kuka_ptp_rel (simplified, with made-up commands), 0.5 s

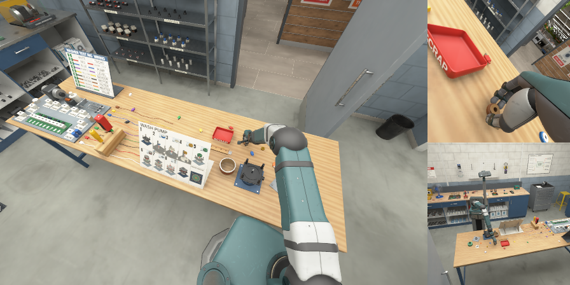R joints -34 73 74 -4 0, 609 384 34, -1 0 -100, 83 55 -1, 20, tips 15 28 124, 24 62 125, 6 63 125. Torso joints 825. Base. Head 35 56. Camera -1 215 915, 46 32 -83, 57 -82 0

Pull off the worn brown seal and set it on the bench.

PTP_REL {A1 -0.01, A2 2.19, A3 -1.97, A4 -0.19, A5 0.01}
GRIP(4.7)
